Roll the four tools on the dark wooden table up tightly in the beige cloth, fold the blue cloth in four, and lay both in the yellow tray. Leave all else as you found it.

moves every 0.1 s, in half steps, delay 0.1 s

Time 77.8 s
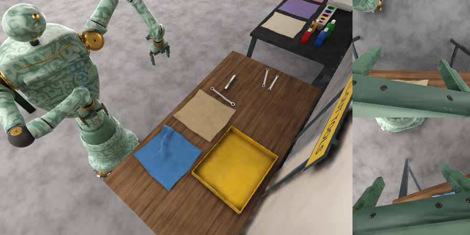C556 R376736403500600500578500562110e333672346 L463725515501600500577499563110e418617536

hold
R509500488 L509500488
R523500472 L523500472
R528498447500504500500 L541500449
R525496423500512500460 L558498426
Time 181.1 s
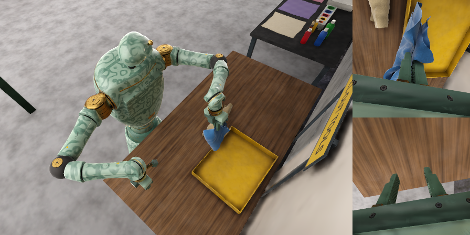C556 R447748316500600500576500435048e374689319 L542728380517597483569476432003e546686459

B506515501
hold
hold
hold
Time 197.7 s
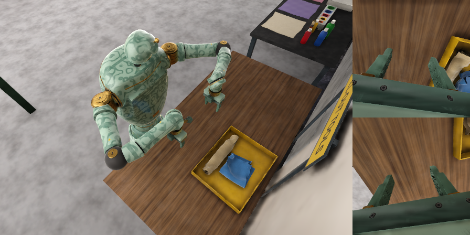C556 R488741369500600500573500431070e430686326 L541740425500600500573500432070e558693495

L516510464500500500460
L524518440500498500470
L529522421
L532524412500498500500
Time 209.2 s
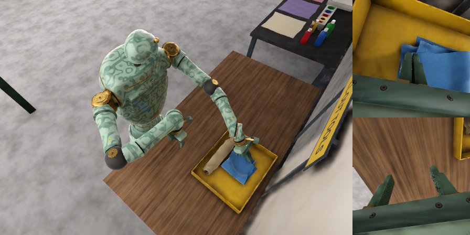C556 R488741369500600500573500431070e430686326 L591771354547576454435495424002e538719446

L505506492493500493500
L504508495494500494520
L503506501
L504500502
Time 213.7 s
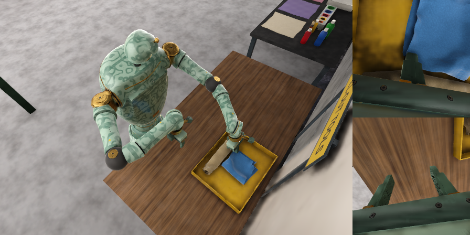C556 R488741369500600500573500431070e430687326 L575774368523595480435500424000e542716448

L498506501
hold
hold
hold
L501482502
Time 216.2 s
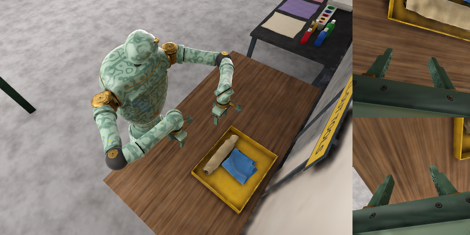C556 R488741369500600500573500431070e430687326 L550738402505600496435500424069e557696475

hold
hold
hold
hold
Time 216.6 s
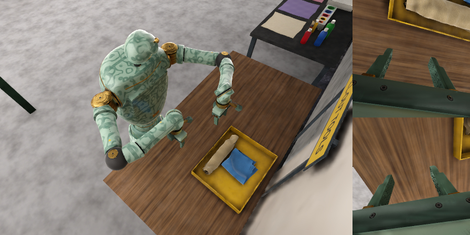C556 R488741369500600500573500431070e430687326 L550738402505600496435500424069e556696475

hold
hold
hold
hold
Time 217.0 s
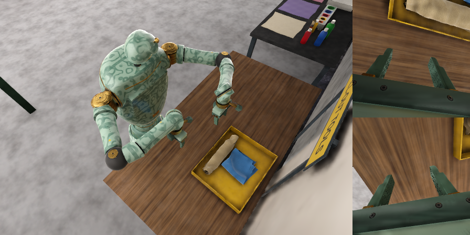C556 R488741369500600500573500431070e430687326 L550738402505600496435500424069e556696475

done
